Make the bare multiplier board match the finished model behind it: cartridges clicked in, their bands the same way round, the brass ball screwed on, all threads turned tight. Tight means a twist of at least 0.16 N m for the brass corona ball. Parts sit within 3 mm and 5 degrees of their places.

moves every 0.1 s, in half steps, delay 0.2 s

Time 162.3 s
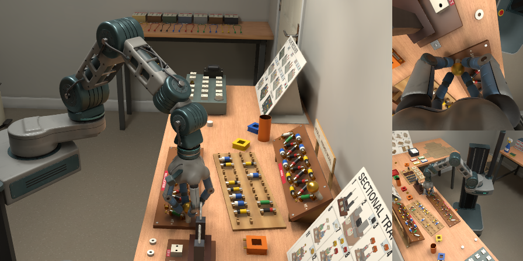C526 R500686510500600500460500592032t500475657i525500657m500525658r474500657e454581548

R500500500500612500500i501500500m500499500r501500501
R500500500500620500500t500503498i491500496m500491496r507500497
R500502500500622500500t500509495i482500492m500482491r515500492
R500500500500622500500t500513492i476500488m500475486r522500487
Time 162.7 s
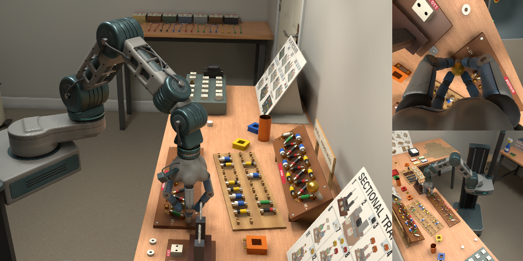C526 R500686509500600500505500600029t500477658i525500658m500525659r476500658e454581548

R500500500500620500500i478500489m500476488
R500498500500620500500m500477488r520500489
R500498500500620500500
R500498500500620500500
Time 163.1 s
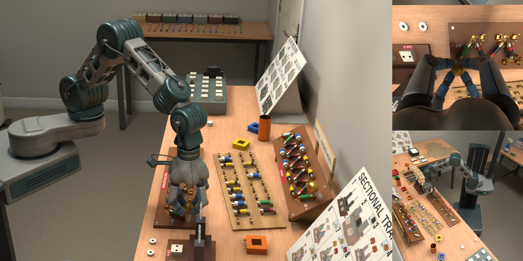C526 R499687509500600500581500558026t500478656i523500657m500523657r478500657e454582549

R500498500500620500500e498510506
R500498500500620500500
R500498500500620500500
R501498498500620500500
